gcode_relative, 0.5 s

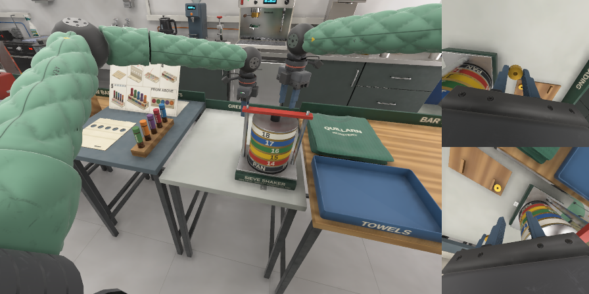R 863 86 238, -1 0 -100, -64 -77 0, 44. L 865 248 164, 1 0 -100, 100 6 1, 29. Camera 145 38 553, 72 32 -62, 41 -91 0

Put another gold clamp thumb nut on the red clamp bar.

T1 G91 G1 X58.5 Y13.6 Z-124.4 A-0.2 B-0.3 C38.5 S44.2
T2 G91 G1 X-55.9 Y56.7 Z41.0 A0.1 B0.0 C32.2 S18.5
